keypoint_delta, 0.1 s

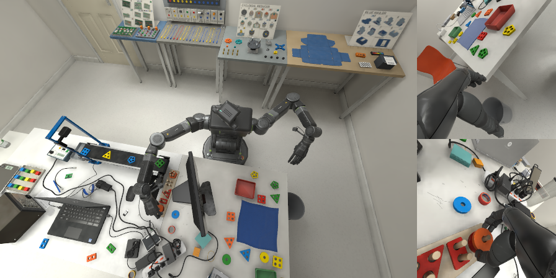R -362 1117 84, 0 100 0, 39 0 -92, 45, tips 15 17 124, 24 77 125, 6 77 125, -10 43 56, -22 42 50. L 572 1090 435, 0 100 -1, 53 0 85, 96, tips 15 12 123, 21 -106 124, 4 -106 125, -13 -107 122, -28 -104 102. Base. Camera 1163, -3 88 47, 100 3 0

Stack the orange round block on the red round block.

R500505500506501486495501513t501516497i498492499m500492498r500500500l500500500 L500500500 B500500500
